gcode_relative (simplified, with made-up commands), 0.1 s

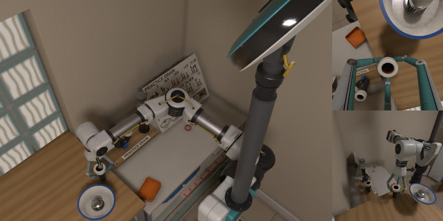R 566 180 220, 0 0 -100, 77 64 -1, 38, tips 0 -24 198, 21 13 198, -23 14 199. Base. Camera -141 495 1522, 44 -46 -77, -72 -69 0

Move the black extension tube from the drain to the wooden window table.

G91 G1 X-0.2 Y0.4 Z-1.2 A0.3 B-0.3 C0.0 S22.7
